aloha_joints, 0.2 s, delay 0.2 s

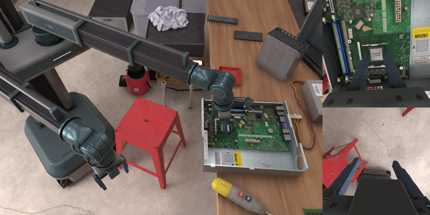R joints -16 145 180 0 -90 16, 749 28 776, 0 0 -100, 0 -100 0, 80. L joints 19 219 198 -5 -80 27, 858 463 780, 14 14 -98, 71 -70 0, 32. Torso joints 526. Camera 1094 -10 1574, -47 35 -81, 64 77 -4
[0.325, 0.219, 0.198, -0.086, -1.395, 0.472, 0.41, -0.276, 0.145, 0.180, 0.000, -1.571, 0.276, 1.00, 0.526]

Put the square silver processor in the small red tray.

[0.324, 0.219, 0.198, -0.086, -1.396, 0.472, 0.35, -0.276, 0.145, 0.180, 0.000, -1.571, 0.276, 1.00, 0.526]
